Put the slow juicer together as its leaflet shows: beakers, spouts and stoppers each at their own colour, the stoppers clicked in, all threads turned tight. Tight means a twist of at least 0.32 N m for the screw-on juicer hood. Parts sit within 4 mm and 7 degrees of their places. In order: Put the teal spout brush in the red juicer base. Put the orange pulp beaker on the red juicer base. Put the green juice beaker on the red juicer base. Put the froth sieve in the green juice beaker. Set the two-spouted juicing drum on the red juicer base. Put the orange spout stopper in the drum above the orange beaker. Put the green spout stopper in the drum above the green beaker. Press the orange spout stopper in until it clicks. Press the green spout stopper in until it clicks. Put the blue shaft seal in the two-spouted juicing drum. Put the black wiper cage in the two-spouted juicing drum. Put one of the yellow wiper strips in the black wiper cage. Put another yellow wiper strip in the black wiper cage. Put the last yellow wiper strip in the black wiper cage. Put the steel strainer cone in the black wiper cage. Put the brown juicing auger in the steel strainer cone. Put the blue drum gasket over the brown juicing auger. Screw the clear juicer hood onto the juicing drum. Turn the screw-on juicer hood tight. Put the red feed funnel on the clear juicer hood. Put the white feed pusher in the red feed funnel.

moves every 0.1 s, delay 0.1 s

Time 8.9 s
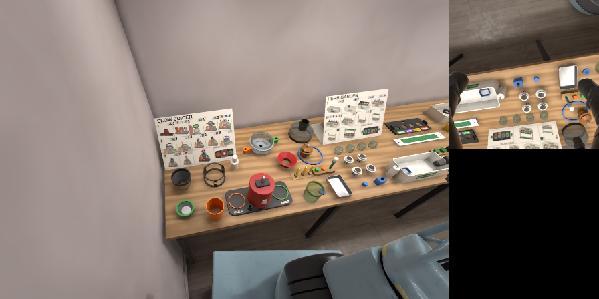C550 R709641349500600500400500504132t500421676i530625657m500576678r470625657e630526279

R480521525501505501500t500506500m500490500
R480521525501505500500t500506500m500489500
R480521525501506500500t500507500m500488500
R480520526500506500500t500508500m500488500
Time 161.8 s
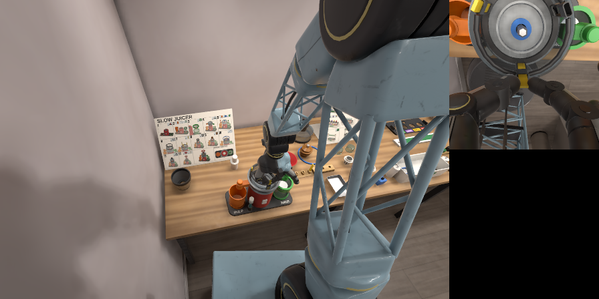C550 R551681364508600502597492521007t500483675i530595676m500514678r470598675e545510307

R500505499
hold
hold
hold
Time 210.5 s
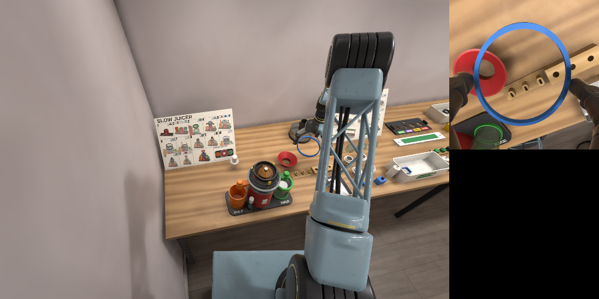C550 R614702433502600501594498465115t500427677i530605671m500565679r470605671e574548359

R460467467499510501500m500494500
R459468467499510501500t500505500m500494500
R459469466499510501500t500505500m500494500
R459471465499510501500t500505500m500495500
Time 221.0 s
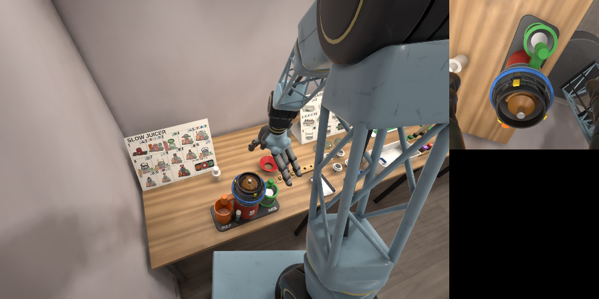C550 R548666378500600501567501425152t500408676i530624657m500590678r470624657e542508303

R507497517500494500500t500507500m500494500
R513503530500488500500t500510500m500491500
R517511541500482500500t500510500m500490500
R520516548500477500500t500510500m500490500
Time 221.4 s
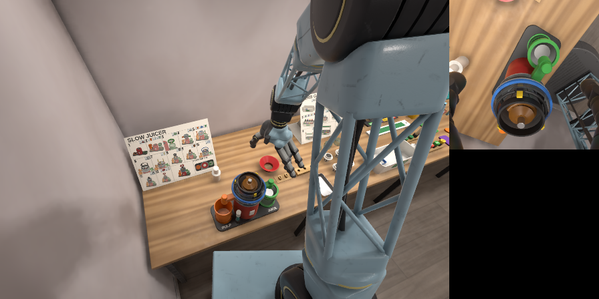C550 R553667391500600500579501438138t500418676i530624657m500580679r470624657e543512313

R520517550501474500500t500508500m500489500
R520515548502473500500t500506500m500489500
R519515546502473499500t500506500m500489500
R518514544502473499500t500506500m500490500
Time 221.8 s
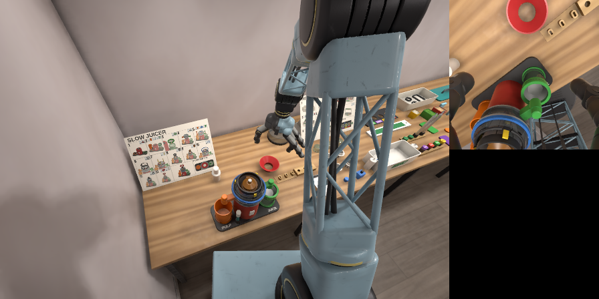C550 R561674412500600501597500474116t500427676i530624657m500566679r470624657e547522331

R517514542501473500500t500507500m500489500
R517513540501473500500t500508499m500489499
R517513540502472499500t500508500m500489500
R516513540502472499500t500509500m500496500
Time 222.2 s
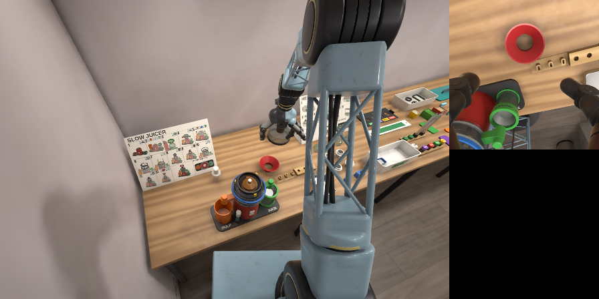C550 R568680429500600501599500516095t500435676i530624657m500553678r470624657e555532345

R516513540501473499500t500509500m500495500
R517513540501473500500t500509500
R516513540501473500500t500509500
R517513541501473499500t500500499m500495500e525530524
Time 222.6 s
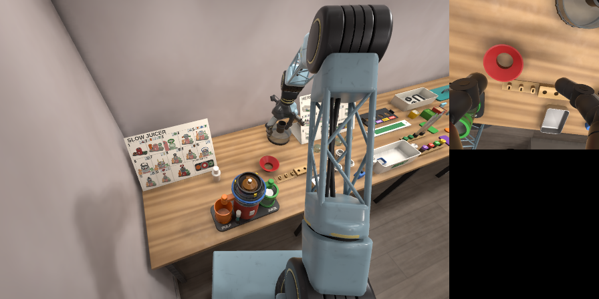C550 R575686447500600501584499555081t500444676i530624657m500549678r470624657e564544357

R517514542501473499500t500511499i500495504m500478497r500496504
R518515544502473499500t500501500i500500499m500500501r500501500
R518515546502473499500t500504500i500501499m500505500
R519515548501474499500
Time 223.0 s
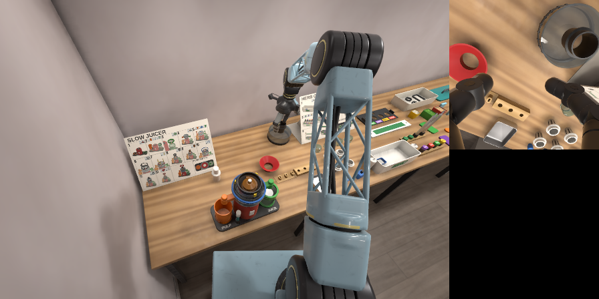C550 R582692466501600502554498584071t500449676i530623658m500543678r470624658e574560368

R520516548501475499500m500505500
R518516544501479500500
R515515538501484500500
R510514526502490499500
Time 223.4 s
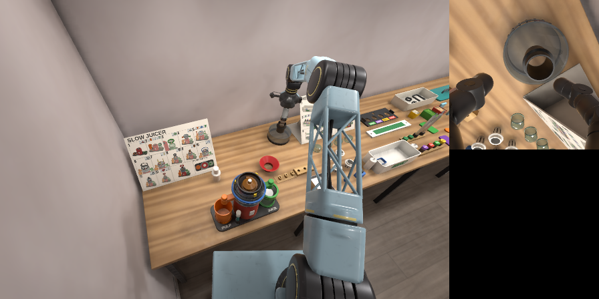C550 R590699485500600502525498597075t500449676i530625657m500548678r470623658e580583378

R504512513502495499500
R501506504
R500502501
hold
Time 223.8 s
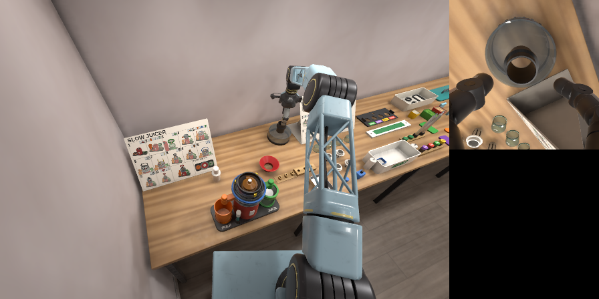C550 R592702489501600503521497598075t500449676i530625657m500548678r470623658e581589380

R499499500500500500500
hold
hold
R500508499
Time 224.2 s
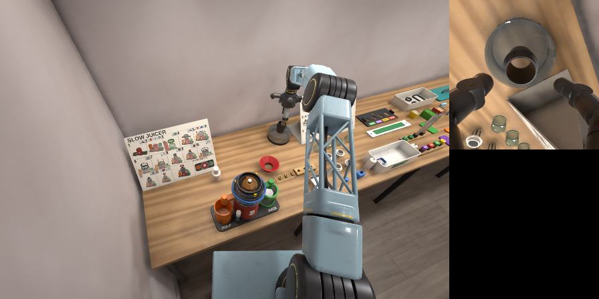C550 R591702489501600503521497598075t500449676i530625657m500548678r470623658e581589380

R500517498
R499528498
R499532499
R499532499
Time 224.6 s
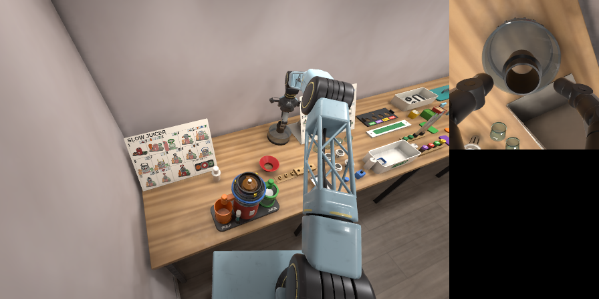C550 R591713488500600503521497598075t500449676i530625657m500548678r470623658e581595381

R500526501
R500518500
R500511500
R500505499
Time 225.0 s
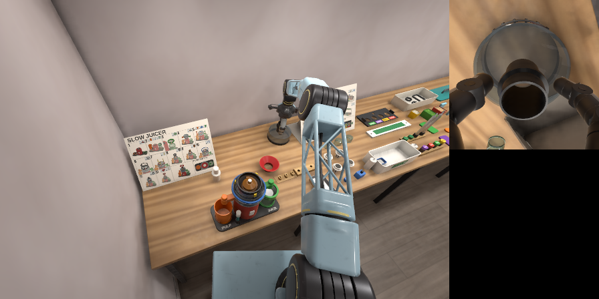C550 R591721488500600503521497598075t500449676i530625657m500548678r470623658e581601383

hold
R500499500
hold
Rt500502500m500498500
Rt500505500m500495500
Rt500509500m500491500
